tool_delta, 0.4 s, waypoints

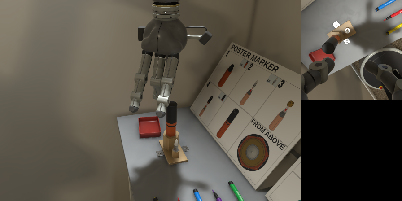R 30 277 542, -1 100 0, -34 0 -94, 54, tips 0 -43 176, 30 125 157, 0 34 178, -30 125 157. Camera 519, -1 50 87, 100 2 0

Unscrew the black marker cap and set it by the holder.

R505456520500500600491t500506500i500500500m500502500r500500500
